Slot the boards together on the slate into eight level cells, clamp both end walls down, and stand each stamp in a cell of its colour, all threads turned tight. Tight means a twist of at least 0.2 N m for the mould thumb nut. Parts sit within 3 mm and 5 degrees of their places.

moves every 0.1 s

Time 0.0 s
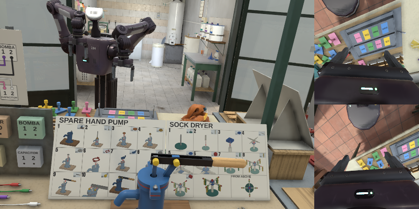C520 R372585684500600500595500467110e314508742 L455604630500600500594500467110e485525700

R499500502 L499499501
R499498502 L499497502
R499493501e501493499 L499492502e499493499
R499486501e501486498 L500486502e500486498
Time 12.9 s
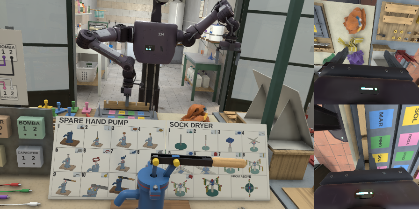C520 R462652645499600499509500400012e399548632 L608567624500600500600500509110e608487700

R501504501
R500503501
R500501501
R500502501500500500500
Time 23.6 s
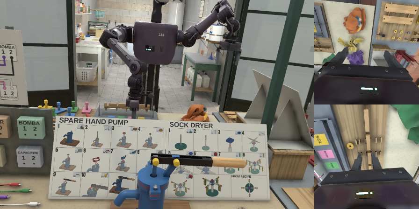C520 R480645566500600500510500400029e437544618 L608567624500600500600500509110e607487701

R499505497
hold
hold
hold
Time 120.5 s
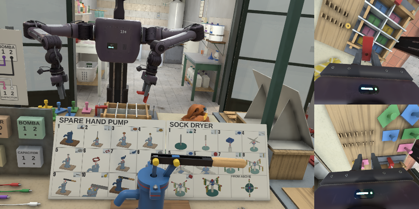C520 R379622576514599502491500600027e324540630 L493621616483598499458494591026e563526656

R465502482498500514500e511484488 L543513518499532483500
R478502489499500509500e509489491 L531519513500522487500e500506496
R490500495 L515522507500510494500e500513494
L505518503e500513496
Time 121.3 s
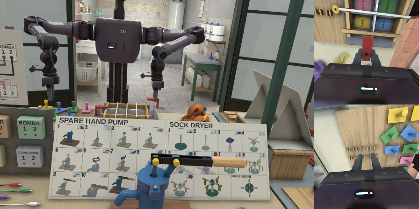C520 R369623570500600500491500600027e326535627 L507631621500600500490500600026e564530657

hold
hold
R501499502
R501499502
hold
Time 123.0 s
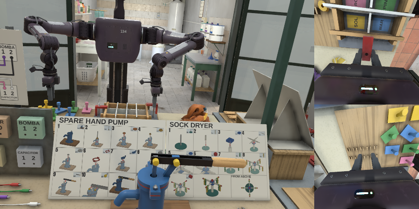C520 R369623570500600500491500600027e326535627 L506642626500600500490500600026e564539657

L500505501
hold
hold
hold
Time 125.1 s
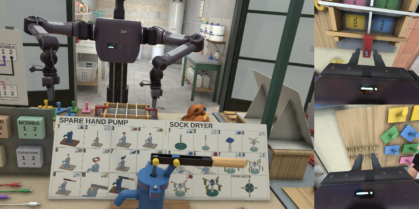C520 R369623570500600500491500600027e326535627 L506644626500600500490500599041e565542657

L492464487500489500500
L484480473500475500500
L478499459500462500500
L474509452500456500500e470504449
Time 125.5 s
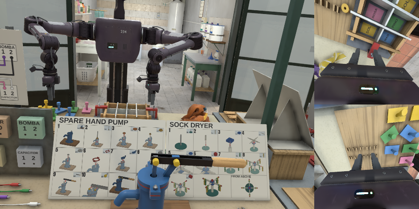C520 R369623571500600500491500600027e326535627 L500635614500600500455500589041e559539647

L472511450500455500500e467506452
L472511450499455500500e465509457
L474512453499456500500
L478520461499463500500
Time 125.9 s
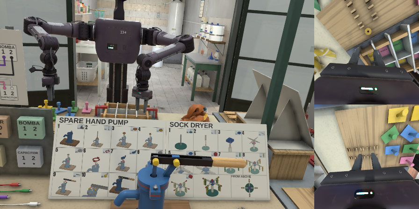C520 R369623570500600500491500600027e326536627 L487640592500600500409500541041e544543629

L485529472499473500500
L493531485499485500500
L499526496
L502515502
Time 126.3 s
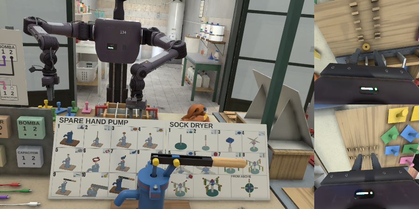C520 R369623570500600500491500600027e326536627 L481652584500600501401500516041e535551623

hold
hold
hold
hold
L501500501
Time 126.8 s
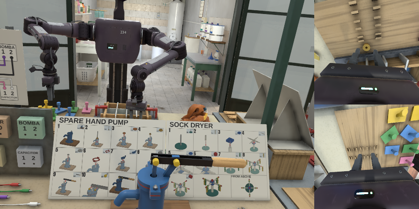C520 R369623570500600500491500600027e326536627 L482654584500600500401500516041e535552624

hold
L502500501
hold
hold
hold
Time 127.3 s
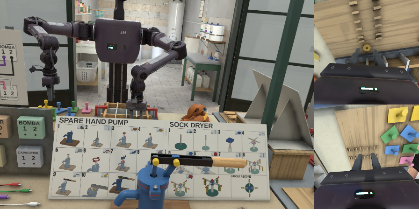C520 R369623570500600500491500600027e326536627 L482654584500600500401500516041e535552624

L500511502500506500500
L500521502500511500500
L500524502500508500500
L500520501500503501460
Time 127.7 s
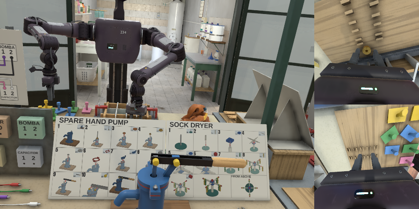C520 R369623570500600500491500600027e326536627 L482662584500600500404500527041e533555623

L501512501
hold
hold
hold
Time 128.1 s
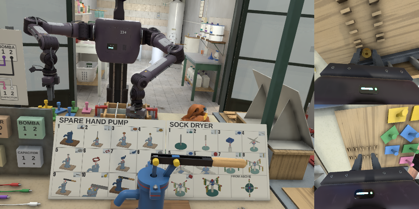C520 R369623570500600500491500600027e326536627 L482665584500600500404500527028e532557623

hold
R503500501500498500514 L501497501
R512505499500490500500e511492489 L501484501
R524510496499480500500e520491481 L501468502
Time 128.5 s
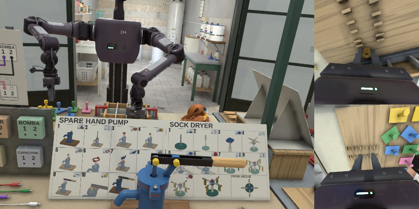C520 R371624570500600501484499599027e327534626 L482662584500600500404500527026e533555623

R537514492499469500500e529497474 L502455503
R546519492500462500500e537502470 L503450506500497500500
R550520490500459500500 L505460509500484500500
R550521490499458500500 L507476513500469500500
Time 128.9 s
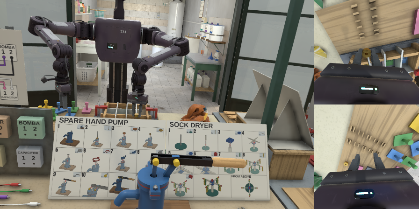C520 R387631565500600501441500581041e342534613 L483645586500600499402500522025e539546626

R550521490499458500500 L509487516501459500500e509495507
R550520490500457500500 L509491518501454500500e510492508
R549520490500457499500 L509492519500453500500e510493509
R548521490499458499500e553513487 L511493520500453500500e512493510
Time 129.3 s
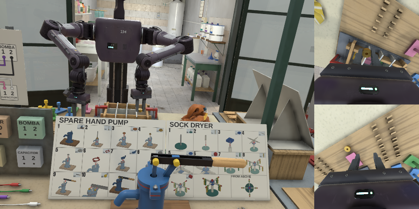C520 R411642559500600501402500520041e363537603 L487639593500600500412500452025e545543631

R546521491499458499500 L511493520500453500500e512496512
R541521492499461500500 L510493521500453500500e511494511
R528518494499475500500 L509493520500453500500e510494511
R515517498499489500500 L509493520501453500500e511499513
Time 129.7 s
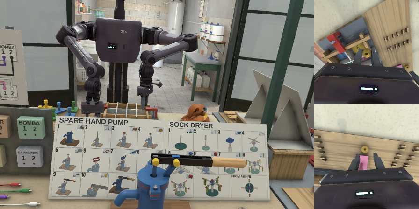C520 R429651554499600500405500467041e384542600 L493636601500600499466499406025e552540637

R504511500e512510501 L509493520501452500500e510496513
R499503500500500499500e505505501 L508493520500452500500e509494514
Re502504501 L508493520500453500500e509498516
L509494520500453500500e509499516
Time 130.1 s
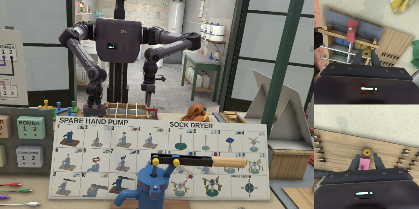C520 R430654553500600500406500465041e386545600 L497633610500600499537500407025e557539644

L510494520500453500500e508495516
Re503503500 L510493519501453500500e509495516
L509493519501453500500e508500517
L508493519500453500500e508501518
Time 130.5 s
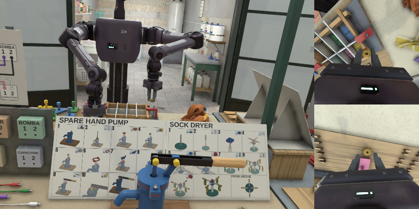C520 R430654553500600500406500465041e386545600 L502631618500600500589500455025e562538652

L508495518500453500500
R499499502 L507498516500455500500
L506504514500467500500
L505508511500482500500
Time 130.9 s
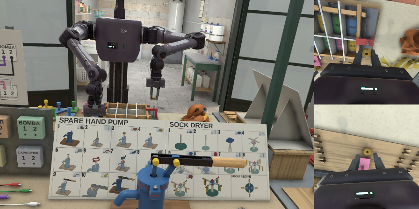C520 R430654554500600500406500465041e386545601 L506630624500600500599500517025e566539661

L502506507501492500500
hold
hold
L498499501499500499500
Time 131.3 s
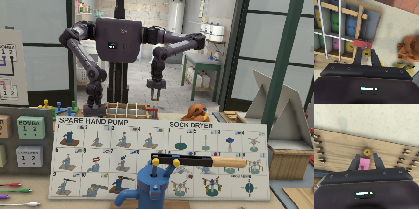C520 R430654553500600500406500465041e386545601 L507632626500600501597500524025e566540662

L499499501
L499499501500500500500
R498499502 L499499501
R497499501
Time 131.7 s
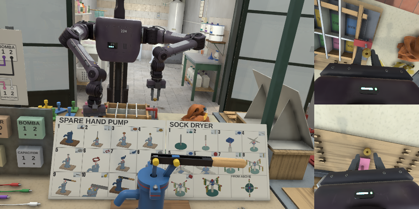C520 R430654554500600500406500465041e386545601 L507632626500600500597500524025e566540662

R498499501
hold
hold
R499510501
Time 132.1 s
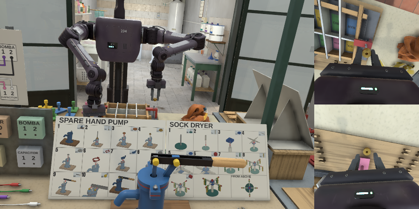C520 R430655553500600500406500465041e386545601 L507632626500600500597500524025e566540662

R499520501e509520502
R498523501e508525503 Le499498497
R498520501500500500460e508521504
R498512501
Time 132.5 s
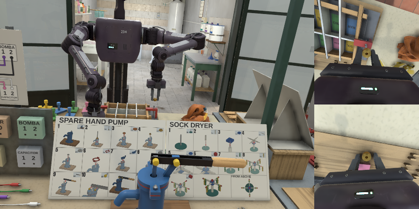C520 R430665554500600501406500465041e388553601 L507632626500600500597500524025e566540662

hold
R499499501499500500500
hold
hold
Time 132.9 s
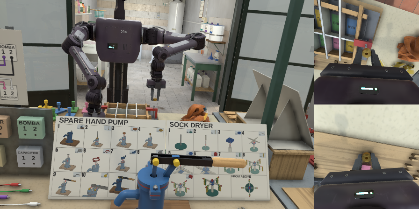C520 R430665554500600500406500465026e389554602 L507632626500600500597500524025e566540662

R498496501
R498483501
R499468501
R499456505
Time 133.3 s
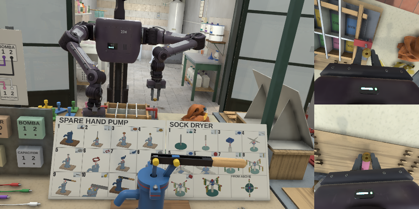C520 R430655553500600499406500465026e386549601 L507632626500600500597500524025e566540662

R497451510501497500500
R496460518501482500500
R495475527500465500500
R493485535500456500500
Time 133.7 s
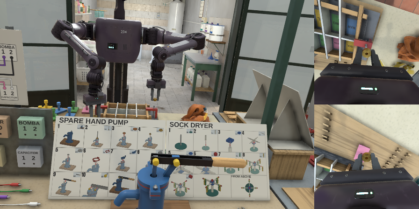C520 R429641561500600499420499440026e377535601 L507632626500600500597500524025e566540662

R492489539501454500500
R492490542501453500500
R493490542500453500500e493477505
R493490541501453500500
